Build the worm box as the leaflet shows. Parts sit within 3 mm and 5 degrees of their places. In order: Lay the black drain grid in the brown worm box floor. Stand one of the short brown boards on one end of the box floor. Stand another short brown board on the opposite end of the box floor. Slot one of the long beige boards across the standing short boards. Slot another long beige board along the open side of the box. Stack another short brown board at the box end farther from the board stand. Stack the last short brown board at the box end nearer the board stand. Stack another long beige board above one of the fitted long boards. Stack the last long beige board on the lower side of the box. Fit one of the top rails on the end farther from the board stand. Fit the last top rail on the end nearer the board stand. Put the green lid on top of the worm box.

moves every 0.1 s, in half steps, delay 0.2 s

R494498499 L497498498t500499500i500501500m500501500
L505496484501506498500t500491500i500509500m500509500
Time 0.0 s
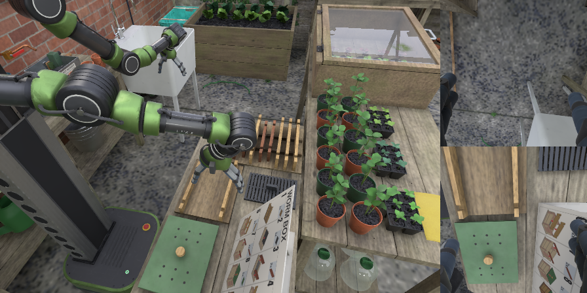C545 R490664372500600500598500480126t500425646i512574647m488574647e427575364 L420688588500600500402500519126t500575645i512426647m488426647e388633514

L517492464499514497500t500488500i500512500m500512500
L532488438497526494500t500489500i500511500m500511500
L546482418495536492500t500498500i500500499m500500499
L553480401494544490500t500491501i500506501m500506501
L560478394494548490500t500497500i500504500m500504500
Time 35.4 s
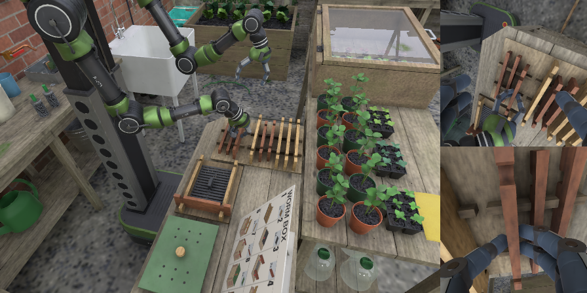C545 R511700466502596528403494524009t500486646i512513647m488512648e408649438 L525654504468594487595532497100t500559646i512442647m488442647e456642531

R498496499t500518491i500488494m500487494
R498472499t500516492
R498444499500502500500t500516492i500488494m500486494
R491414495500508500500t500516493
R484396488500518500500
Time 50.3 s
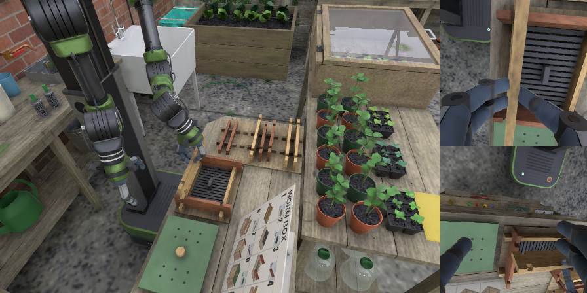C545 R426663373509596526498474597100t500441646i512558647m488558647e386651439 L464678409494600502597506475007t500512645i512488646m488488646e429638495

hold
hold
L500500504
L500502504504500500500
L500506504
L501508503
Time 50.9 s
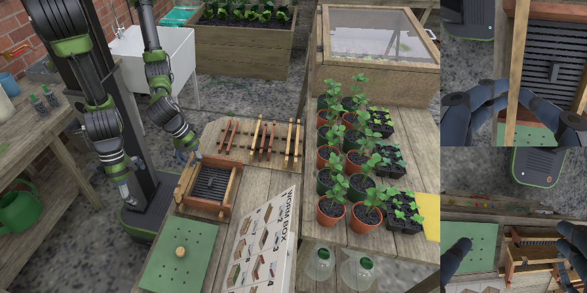C545 R426663373509596526498474597100t500441646i512558647m488558647e386651439 L462680408494600501597507475007t500512645i512488646m488488646e428638495

L501510503
L501510503
L498510503
L498512503
L498510503
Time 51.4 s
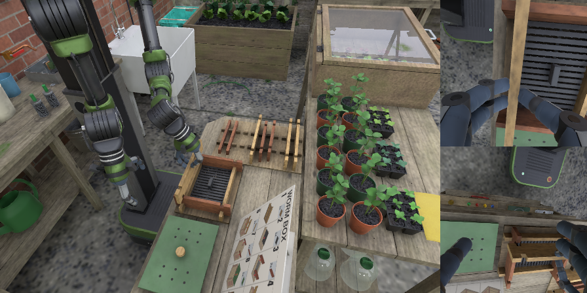C545 R426663373509596526498474597100t500441646i512558647m488558647e386651439 L462682408493600504597507475007t500512645i512488646m488488646e428638494

L498510503
L499506502
L497502501
L498500499
L497502501
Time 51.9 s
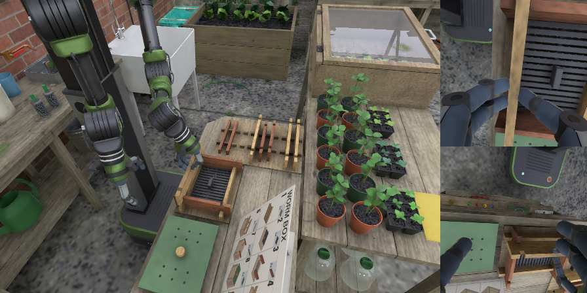C545 R426663373509596526498474597100t500441646i512558647m488558647e386651439 L462685409493600504597507475007t500512645i512488646m488488646e428638494

L498504503497500501500
L499508506
L500510507496500500500
L500510504497500501500
L499508502
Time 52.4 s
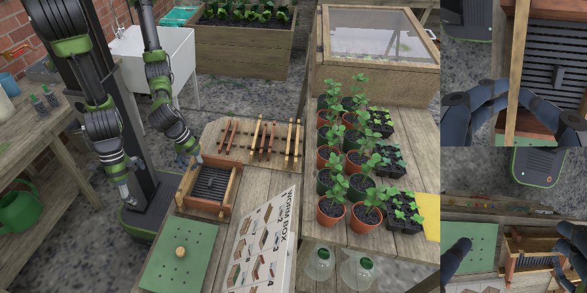C545 R426663373509596526498474597100t500441646i512558647m488558647e386651439 L462686409493600503597507475007t500512645i512488646m488489646e428638495

L499506502
L499504502
hold
hold
hold
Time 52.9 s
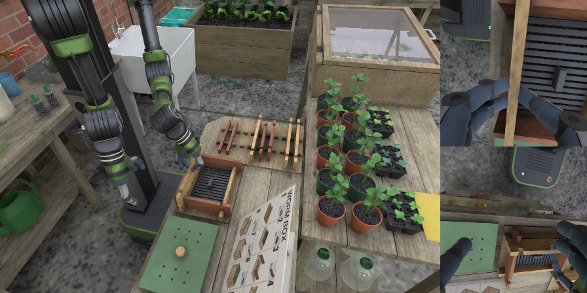C545 R426663373509596526498474597100t500441646i512558647m488558647e386651439 L462689409493600502597508475007t500512645i512488646m488489646e428639496

L498500503t500489495i500510496m500510496
Lt500496499i500503499m500503499
Lt500501500i500499500m500499500
L499494502t500502500i500498500m500498500
L502474504t500503500i500497500m500497500
L510450506t500504500i500496500m500496500
L534430518t500504500i500496500m500496500
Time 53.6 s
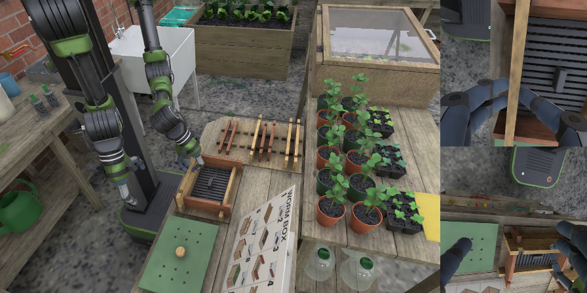C545 R426663373509596526498474597100t500441646i512558647m488558647e386651439 L462689409493600502597508475010t500514645i512487647m488487647e428639496

L557426529498500499500
L584436543497500501500
L602452551497500501500
L613468557497500501500
L617478557
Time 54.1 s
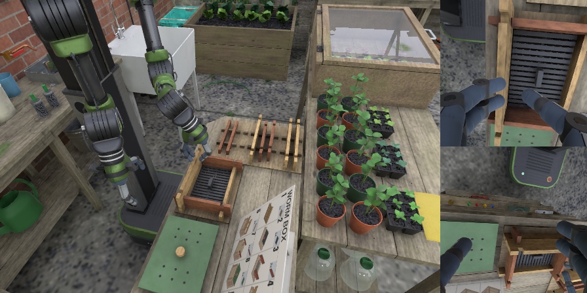C545 R426663373509596526498474597100t500441646i512558647m488558647e386651439 L472676413493600501597507475019t500519645i512482647m488482647e432639497

L616488559497500501500
L616492559496500500500
L616500559
L616506559496500500500
L615512561496500500500
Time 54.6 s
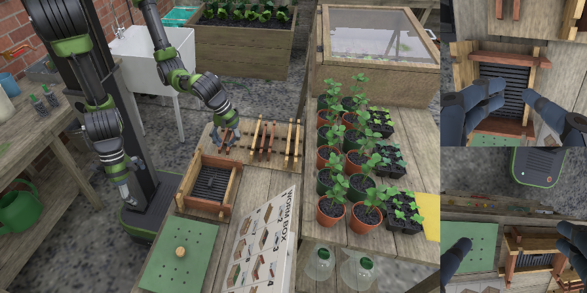C545 R426663373509596526498474597100t500441646i512558647m488558647e386651439 L498671425492600498596508475019t500519645i512482647m488482647e442638501

L615518561494500499500
L614524563
L612528562496500500500
L611532561496498500500
L609536560494498499500
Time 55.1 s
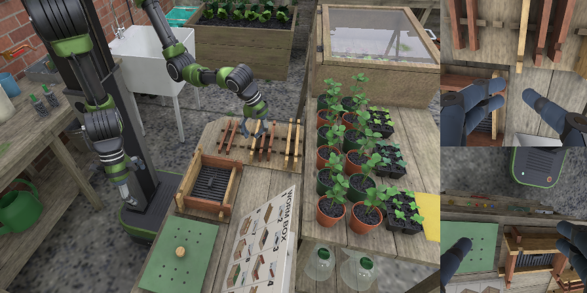C545 R426663373509596526498474597100t500441646i512558647m488558647e386651439 L525674438491599495596507474019t500519645i512482647m488482647e453636505

L609542560494500499500
L606544560494500499500
L599544556494500499500
L588540552494500499500
L571534542
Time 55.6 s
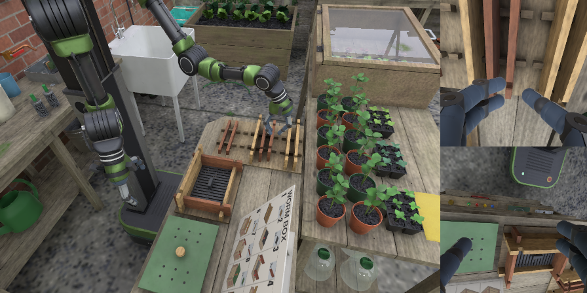C545 R426663373509596526498474597100t500441646i512558647m488558647e386651439 L550683451491599491596507474019t500519645i512482647m488482647e466630509

L552526533
L528514519498498499500
L511504509
hold
hold
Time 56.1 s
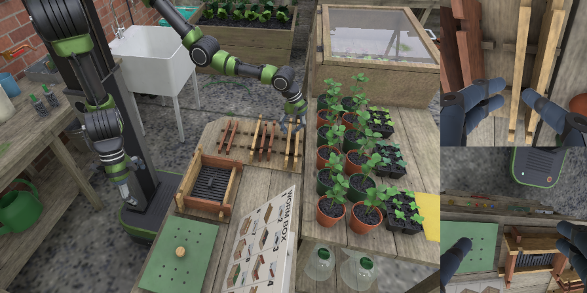C545 R426663373509596526498474597100t500441646i512558647m488558647e386651439 L565691460491599488596506474019t500519645i512482647m488482647e477622510

hold
Li500501500m500501500
L499504502t500497499i500503499m500503499
L499508502500502500500t500498500i500502500m500502500
L499510502t500497499i500503499m500503499
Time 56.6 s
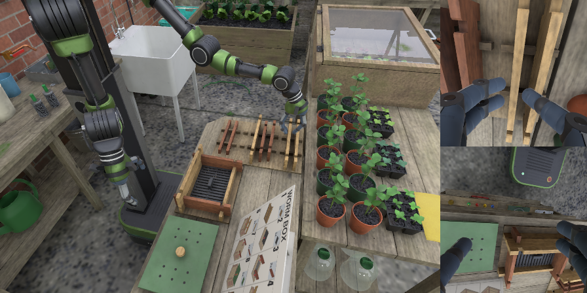C545 R426663373509596526498474597100t500441646i512558647m488558647e386651439 L566691460491599488597506475019t500519645i512482647m488483647e477622510

L497512501t500500501i500500501m500500501
L497512501i500499500
L497512501498500499500i500499500m500499500
L498512503
L498512503
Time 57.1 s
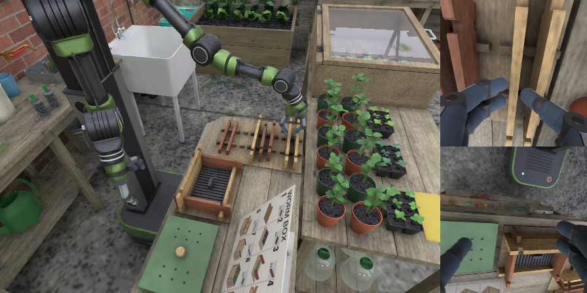C545 R426663373509596526498474597100t500441646i512558647m488558647e386651439 L566694460491599488596506474016t500517646i512484647m488484647e478621510

L498512503
L497512501
L497512501
L497510501
L499508502
